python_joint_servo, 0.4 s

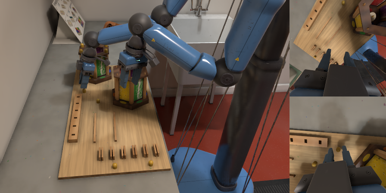R joints -3 27 53 4 -63 -13, 651 -170 60, 26 7 -96, 26 -96 0, 29. L joints -20 3 117 0 -111 -40, 453 84 221, 14 -5 -99, -86 -51 -9, 42. Torso joints 816. Base. Camera 521 884 726, -13 -81 -58, -99 13 4
right.servo_j([-0.059, 0.471, 0.917, 0.063, -1.108, -0.228])
right.gripper.move(0.029)
left.servo_j([-0.346, 0.054, 2.037, 0.000, -1.930, -0.693])
left.gripper.move(0.042)
torso.move(0.816)
base.move(0.000, 0.000, 0.000)

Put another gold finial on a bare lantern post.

right.servo_j([-0.059, 0.492, 0.835, 0.065, -1.047, -0.231])
left.servo_j([-0.346, 0.055, 2.036, 0.000, -1.930, -0.693])
